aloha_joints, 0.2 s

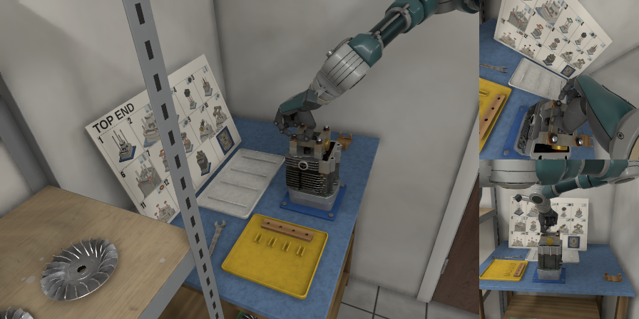R joints 93 55 -112 118 40 -69 92, 537 -190 1002, 4 -3 -100, 97 -24 4, 9, tips 18 29 107, 18 60 107, 7 45 63, -10 43 56, -22 42 51. Torso joints 791. Base. Camera 307 493 1443, 41 -72 -57, -90 -43 -10
[1.630, 0.965, -1.963, 2.057, 0.699, -1.199, 1.600, 0.09, 0.018, 0.029, 0.107, 0.018, 0.060, 0.107, 0.007, 0.045, 0.063, -0.010, 0.043, 0.056, -0.022, 0.042, 0.051, 0.791, 0.000, 0.000, 0.000]

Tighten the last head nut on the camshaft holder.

[1.695, 1.070, -2.027, 2.024, 0.813, -0.822, 1.130, 0.09, 0.018, 0.029, 0.107, 0.018, 0.061, 0.108, 0.007, 0.044, 0.063, -0.010, 0.042, 0.056, -0.022, 0.042, 0.051, 0.786, 0.000, 0.000, 0.000]
